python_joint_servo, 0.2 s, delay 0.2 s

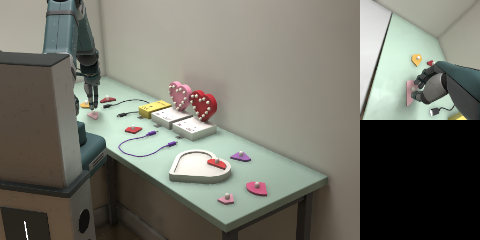R joints -16 36 103 12 0, 607 177 47, -14 -4 -99, 95 28 -14, 16, tips 15 31 125, 24 63 126, 7 62 126. Torso joints 558. Base. Camera -1164 -742 775, 88 28 -38, 29 -96 -3
arm.servo_j([-0.287, 0.633, 1.793, 0.212, 0.002])
arm.gripper.move(0.016)
arm.move_thumb(0.015, 0.031, 0.125)
arm.move_index(0.024, 0.063, 0.126)
arm.move_middle(0.007, 0.062, 0.126)
torso.move(0.558)
base.move(0.000, 0.000, 0.000)

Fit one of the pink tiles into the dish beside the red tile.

arm.servo_j([-0.290, 0.673, 1.774, 0.191, 0.004])
